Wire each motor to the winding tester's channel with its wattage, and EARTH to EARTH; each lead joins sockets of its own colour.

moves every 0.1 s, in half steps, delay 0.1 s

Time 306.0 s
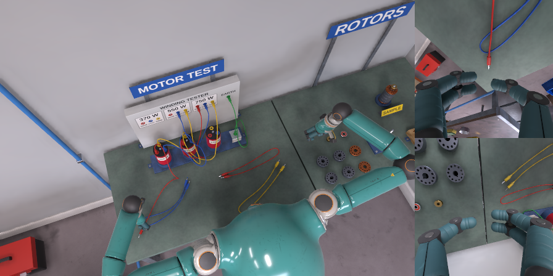C564 R601840410478598503406480471023t500480629i512519631m488519630e663786352 L402863316484597485591509460022t500520630i512481631m488481631e405800251

hold
L502500502
L504502504
L506506506500502498500
L510508510500506496500
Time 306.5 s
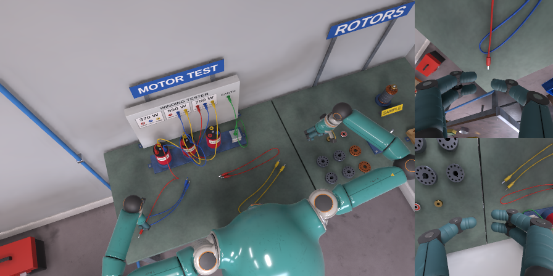C564 R601840410479598503406480471023t500480629i512519631m488519630e663786352 L403863317484598485591509459022t500520630i512481631m488481631e404800252

L514512514500508496500e494506514
L520514520500508496500e492506520
L524516522500510494500e492504524
L526518524498512494500e490504528
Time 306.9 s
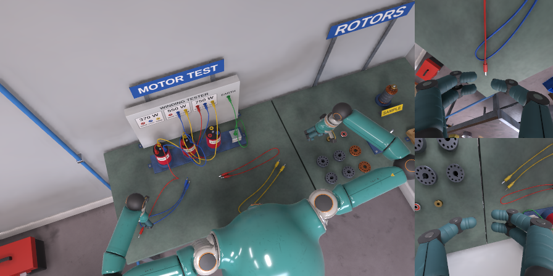C564 R601840410479598503406480471023t500480629i512519631m488519630e663786352 L406866320486598486589506454022t500520630i512481631m488481631e403800255

L528518526498512494500e490500532
L528518526498512494500e492494536
L530518524498514494500e494492538
L528516522498514496500e494490536
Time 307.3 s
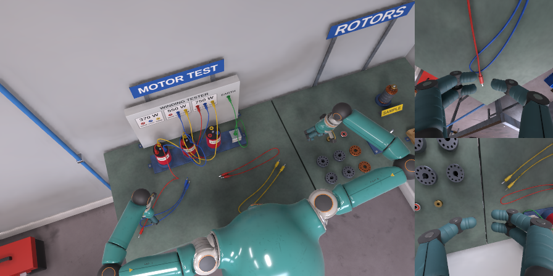C564 R601840410479598503406480471023t500480629i512519631m488519630e663786352 L412870326489598485584501446022t500520630i512481631m488481631e401800262

L526514520498514496500e496488536
L522512518496512498500e498480540
L518510514496512498500e500480534
L512506512496510500500e502472532
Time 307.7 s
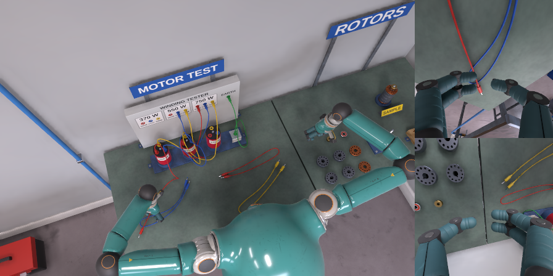C564 R601840410479598503406480471023t500480629i512519631m488519630e663786352 L418873330489598483578498438022t500520630i512481631m488481631e400796271

L506504508496508502500e506466530
L500498504496506504500e508464524
L494498498496502504500e510466518
L488494496498500504500e514458508
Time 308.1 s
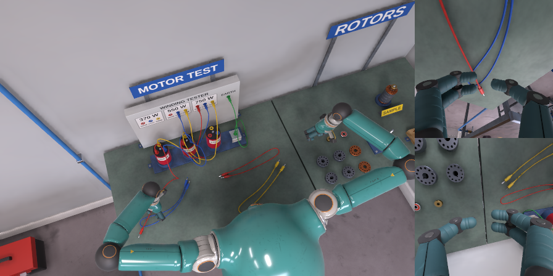C564 R601840410479598503406480471023t500480629i512519631m488519630e663787352 L419873331487597481575497433022t500520630i512481631m488481631e401789277

L482490492498498506500e516454506
L478484490500494506500e520454498
L476484484500490506500e520456492
L474484482500490506500e520460486
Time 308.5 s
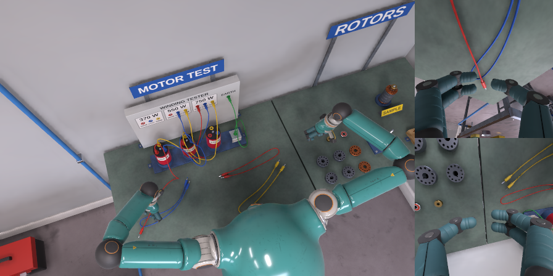C564 R601840410479598503406480471023t500480629i512519631m488519630e663786352 L415871330483597480577500436022t500520630i512481631m488481631e405780279

L472484480502488506500e520464482
L472482478504488504500e522466476
L474480478504486504500e520470474
L478486478504486502500e518478474
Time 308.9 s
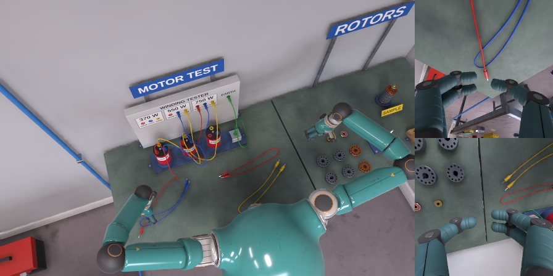C564 R601840410478598503406480471023t500480629i512519631m488519630e663786352 L408867324481596480583504444022t500520630i512481631m488481631e411770274

L480486478506486502500e520480472
L480486480506486502500e518482472
L484488480506488502500e514488474
L488492482506490500500e512492476
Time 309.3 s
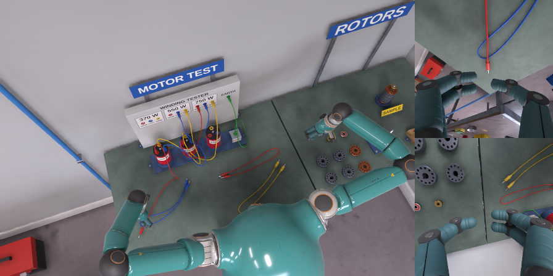C564 R601840410478598503406480471023t500480629i512519631m488519630e663786352 L404864320482597482588507452022t500520630i512481631m488481631e414767269

L490494484504490500500e512494480
L492496488504492500500e510496484
L494496492504494500500e508496486
L496498494502496500500e504498492
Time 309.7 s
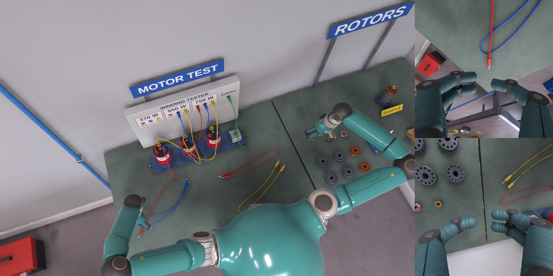C564 R601840410478598503406480471023t500480629i512519631m488519630e663786352 L403863317483597485590509458022t500520630i512481631m488481631e416765264

L498500496
hold
hold
L500506496
L498518490
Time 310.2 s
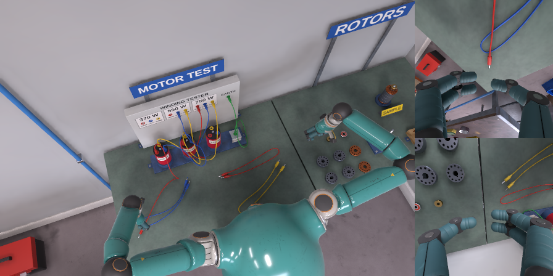C564 R601840410478598503406480471023t500480629i512519631m488519630e663786352 L402863316483597485591509460022t500520630i512481631m488481631e417765263

L498534486500498500500
L498546484
L498550488500498498500
L498548492
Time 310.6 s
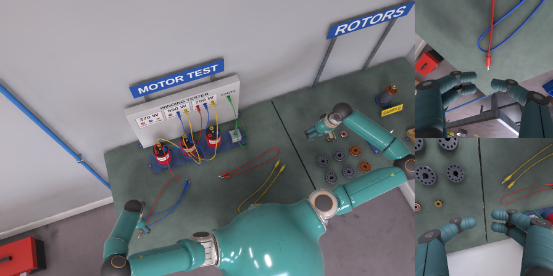C564 R601840410478598503406480471023t500480629i512519631m488519630e663786352 L402871314484597484591509460022t500520630i512481631m488481631e416766264

L498536496
L498522498
L500510500
hold
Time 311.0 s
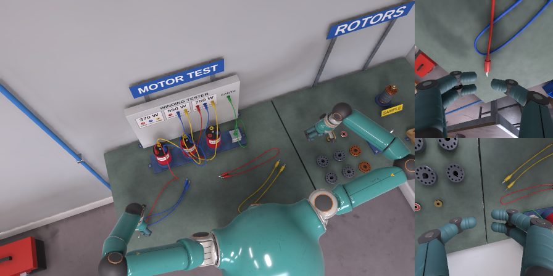C564 R601840410478598503406480471023t500480629i512519631m488519630e663786352 L401878313485598484592508461022t500520630i512481631m488481631e412769267

L500502500
hold
L500500500
hold
L502500502
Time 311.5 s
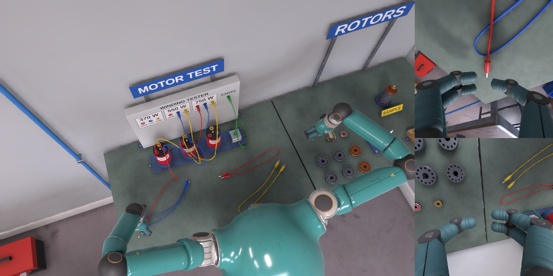C564 R601840410479598503406480471023t500480629i512519631m488519630e663786352 L402878313485598484592508461022t500520630i512481631m488481631e412770267

L504508506500498502500
L508518512
L510524516500496500500
L510526518
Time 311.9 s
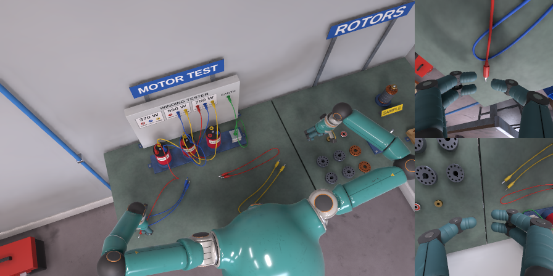C564 R601840410479598503406480471023t500480629i512519631m488519630e663786352 L403881315484597484592509462022t500520630i512481631m488481631e410772268

L506528512
L502528504
L498524496
L498520494
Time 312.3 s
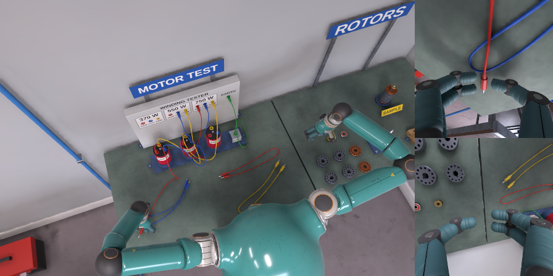C564 R601840410479598503406480471023t500480629i512519631m488519630e663786352 L404887317484597484593509463022t500520630i512481631m488481631e406778271

L498514494
L498510496
L498508498
Lt500501501
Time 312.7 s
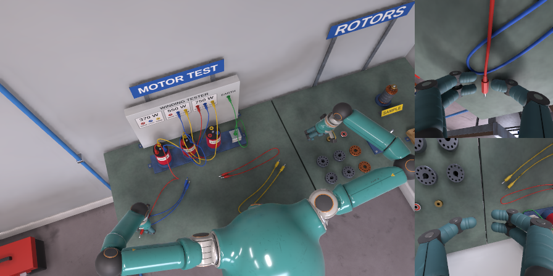C564 R602840410478598503406480471023t500480629i512519631m488519630e663786352 L404888316484598484593509463022t500519628i512481630m488481631e406779272

L500504500
Lt500496502i500503501m500504500
Lt500496501i500504501m500505500
L500504500t500496501m500505500
L500502500t500497500i500502500m500505500
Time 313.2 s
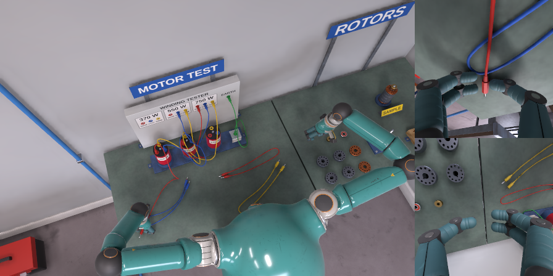C564 R602840410478598503406480471023t500480629i512519631m488519630e663786352 L404888316484598484593509463016t500516629i512482630m488484631e406779272

L502502500498500500500i500499500m500505500
Lt500497500m500505500
Lm500505500
L500504500t500500499i500501500m500501499
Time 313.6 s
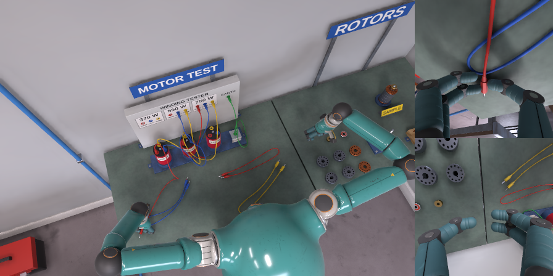C564 R601840410478598503406480471023t500480629i512519631m488519630e663786352 L404888316484597484593509463011t500514629i512482630m488489631e406780272

L500504500t500497498i500505499m500504498
Lt500493496i500508498m500507496
L502502500500500500500t500492496i500508498m500507496
Lm500507496
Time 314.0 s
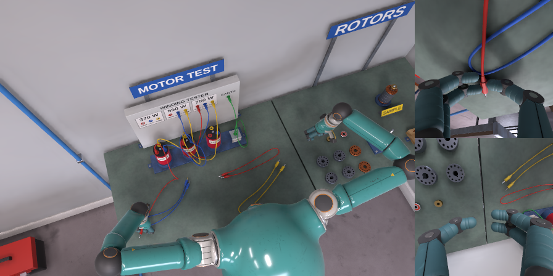C564 R601840410478598503406480471023t500480629i512519631m488519630e663786352 L403888316484597484593509463008t500513628i512486629m488490631e405780272

Lt500493496i500504499m500508496
Lt500492496i500504499m500509496
hold
hold
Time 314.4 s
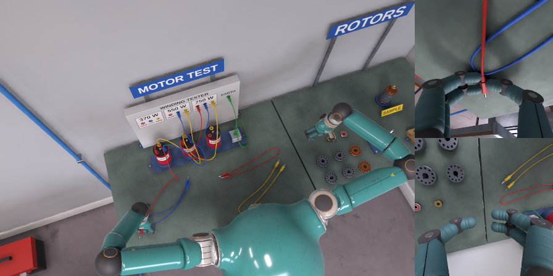C564 R601840410478598503406480471023t500480629i512519631m488519630e663786352 L404888316484597484593509463006t500512629i512488629m488490631e405780272

hold
hold
L500498500t500490494i500506497m500512494
L500492500t500483489i500512494m500517490
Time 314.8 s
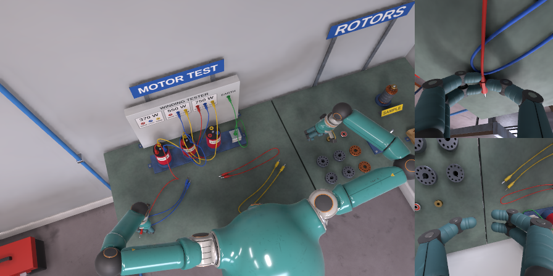C564 R601840410478598503406480471023t500480629i512519631m488519630e663786352 L404888316484597484593509463006t500512629i512489629m488490631e406780272

L500482502t500481486i500513492m500519488
L502472504500498500500t500484489i500510495m500517491
L504462508502490500500
L508454516506482498500
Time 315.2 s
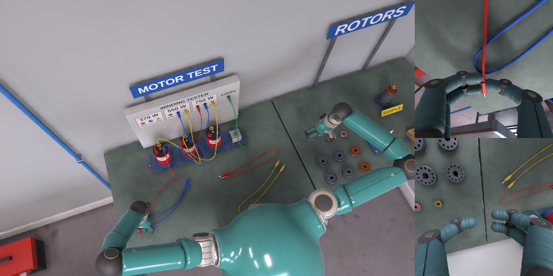C564 R601840410479598503406480471023t500480629i512519631m488519630e663786352 L404884317484597484593509465004t500511629i512490628m488490631e407777271

L514448530510468496500
L518446544514454496500
L519442552514442494500
L523438556516434492500
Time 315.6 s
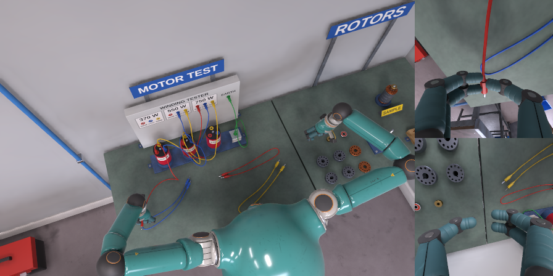C564 R601840410479598503406480471023t500480629i512519631m488519630e663786352 L407872324491599488599509493004t500511630i512490629m488490631e410773269

L527438556514428490500
L527440554512426488500
L525442554512426486500t500483488i500510494m500518490
L523442554510424484500t500484489i500509495m500517491
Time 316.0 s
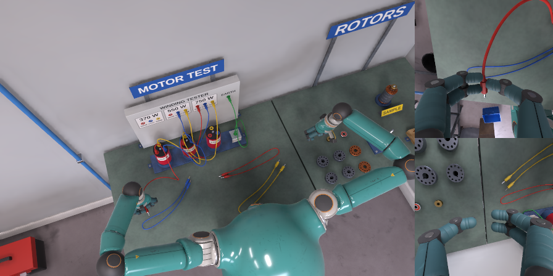C564 R601840410479598503406480471023t500480629i512519631m488519630e663786352 L413859337503600496589499545004t500511630i512490629m488490631e409773269

L523446554506424482500
L525448552504424480500t500483487i500510494m500518489e484526514
L525450554502424478500t500481485i500512493m500520488
L525452554498424478500t500479483i500514491m500521486
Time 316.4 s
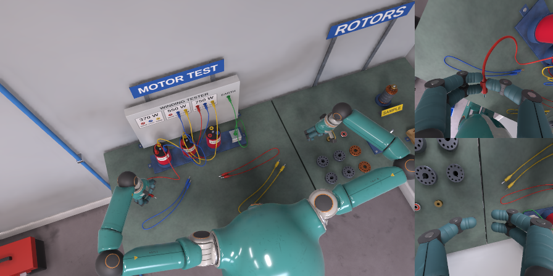C564 R601840410479598503406480471023t500480629i512519631m488519630e663786352 L419847349516599506549487586004t500511630i512490629m488490632e407777271

L525456556496426476500t500481485i500512493m500520488
L525458558494426474500t500479483i500514491m500521486
L525460560492426472500t500478482m500522486
L525462560490426470500
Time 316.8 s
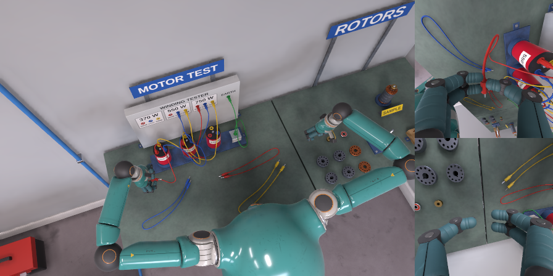C564 R601840410479598503406480471023t500480629i512519631m488519630e663786352 L425836363530594516487488598004t500511630i512491629m488490632e401788280

L527466562488428468500
L529470566486430468500
L531476568482430466500
L531480570480432464500e497530554
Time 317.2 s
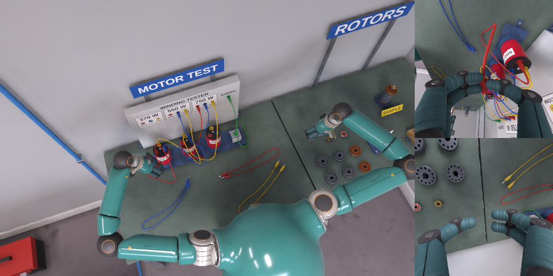C564 R601840410479598503406480471023t500480629i512519631m488519630e663786352 L432829378541588525438507578003t500511630i512491629m488490632e398799292

L531484572480434462500e501524558
L533486574478436462500e505520560
L535492578474438460500
L535490580474440460500
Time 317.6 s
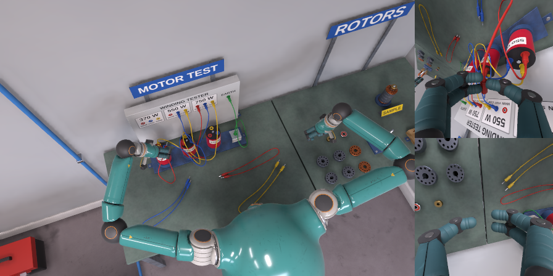C564 R601840410479598503406480471023t500480629i512519631m488519630e663786352 L439826392550580532417535543003t500511630i512491629m488490632e399803301

L535494584474444460500
L531496586474448460500
L519508582478460468500
L507518572484472476500
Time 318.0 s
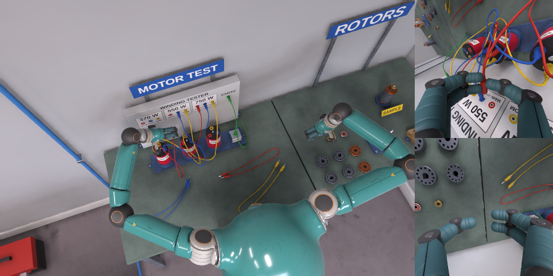C564 R601840410479598503406480471023t500480629i512519631m488519630e663786352 L446825413559571539424565497003t500511630i512491629m488490632e403808319

L499516552492484488500t500479484i500514492m500521487
L494512530t500481485i500512493m500520488
L496508514t500483488i500510494m500517490
L498506506m500518490
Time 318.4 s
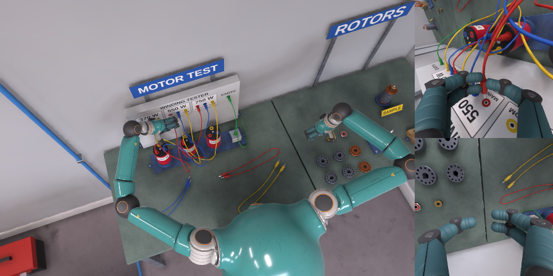C564 R601840410479598503406480471023t500480629i512519631m488519630e663786352 L446828421560569540428569490004t500511630i512491629m488490632e406810325

L498502504
hold
L500500500
hold
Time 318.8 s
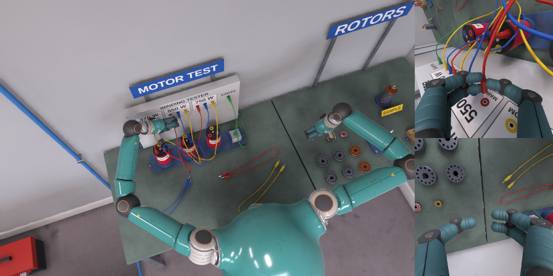C564 R601840410479598503406480471023t500480629i512519631m488519630e663786352 L446828421560569540428569490004t500511630i512491629m488491632e406811326

hold
hold
hold
hold
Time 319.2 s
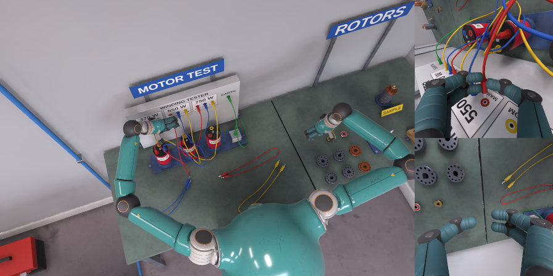C564 R601840410479598503406480471023t500480629i512519631m488519630e663786352 L445828421560569540428569490004t500511630i512491629m488491632e406811326

hold
hold
hold
hold
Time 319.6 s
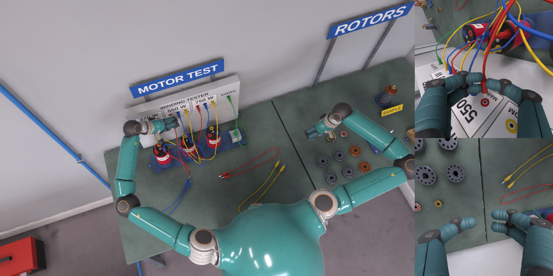C564 R601840410479598503406480471023t500480629i512519631m488519630e663786352 L445828421560569540428569490004t500511630i512491629m488491632e406811326

L498498508498500498500
L496498514494500496500
L498498518494500498500
L498498518496500500500
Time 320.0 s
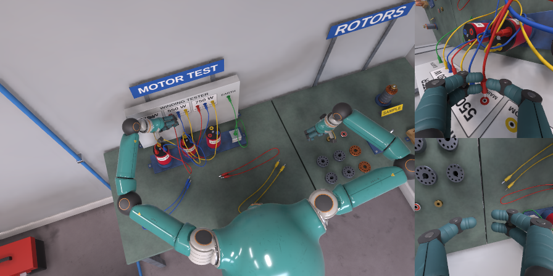C564 R601840410479598503406480471023t500480629i512519631m488519630e663786352 L445828423561569539429570488004t500511630i512491629m488491632e408810328

L496500516
L496500512
L496500512
L496498512
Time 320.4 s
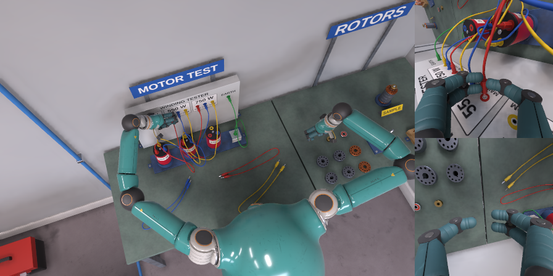C564 R601840410479598503406480471023t500480629i512519631m488519630e663786352 L444828426561569538429570487004t500511630i512491629m488491632e410810332

L496498512
L496500512t500481486i500511493m500518488
L496500508t500479484i500513492m500520487
Lt500478482i500514491m500522486
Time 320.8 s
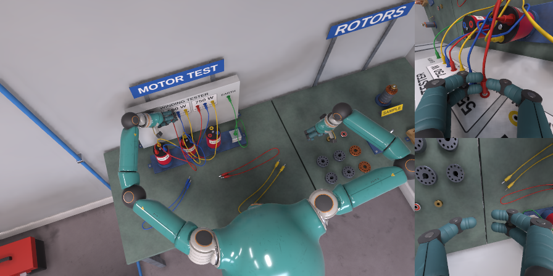C564 R601840410479598503406480471023t500480629i512519631m488519630e663786352 L444828428561569538429569487004t500511631i512491629m488491632e412809335

Lt500477481i500515490m500522485
hold
hold
L496500510
L494500516
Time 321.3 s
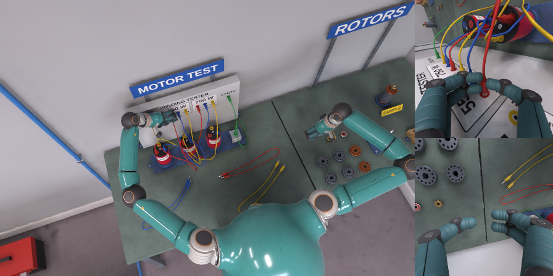C564 R601840410478598503406480471023t500480629i512519631m488519630e663786352 L444828428561569538429569487004t500511631i512491629m488491632e412809335

L494498518
L494498518
hold
L494500514
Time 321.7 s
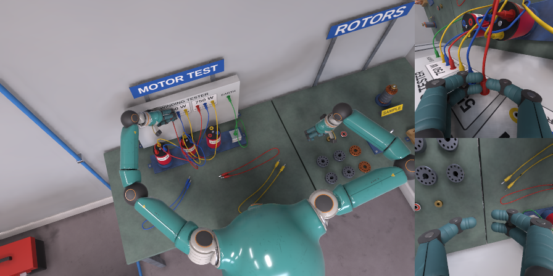C564 R601840410478598503406480471023t500480629i512519631m488519630e663786352 L443828430561570537429569487003t500511631i512491629m488491632e413809337

hold
hold
L496500506
L498500500
L500500498500498498500
